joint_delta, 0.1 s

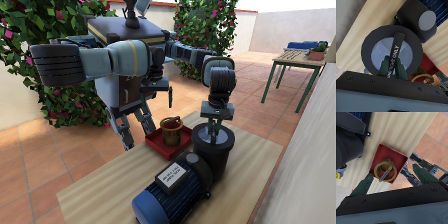R joints 120 30 -95 130 -85 85 150, 333 -87 281, 1 1 -100, -78 -62 -1, 110. L joints 104 -3 -85 51 81 -90 -7, 586 -19 222, 0 0 -100, -86 -51 0, 18. Torso joints 453. Base. Camera 800 -475 592, -62 60 -50, 71 71 -3

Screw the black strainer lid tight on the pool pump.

R500499500501500500501500 L501509496515505508364483 B500500500
